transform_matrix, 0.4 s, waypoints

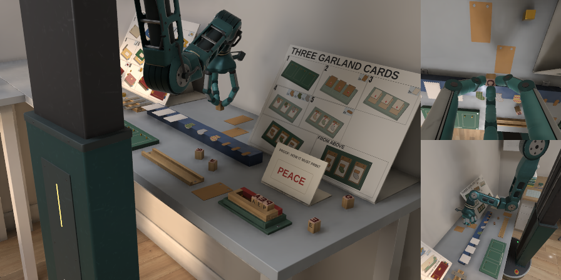R 412 131 946, 0 1 -100, -51 -86 -1, 13, tips 0 -19 152, 15 9 151, -7 4 148. Base. Camera -588 -870 1406, 64 66 -38, 72 -69 0
matrix: 0.863 -0.505 0.003 0.412 -0.505 -0.863 0.006 0.131 0.000 -0.006 -1.000 0.946; gripper: 0.013; thumb: 0.000 -0.019 0.152; index: 0.015 0.009 0.151; middle: -0.007 0.004 0.148
base: 0.000 0.000 0.000

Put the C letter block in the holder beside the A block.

matrix: 0.575 -0.818 -0.003 0.350 -0.818 -0.575 0.004 0.006 -0.004 0.000 -1.000 0.949; gripper: 0.001; thumb: 0.000 -0.010 0.148; index: 0.003 0.002 0.145; middle: -0.004 0.002 0.146
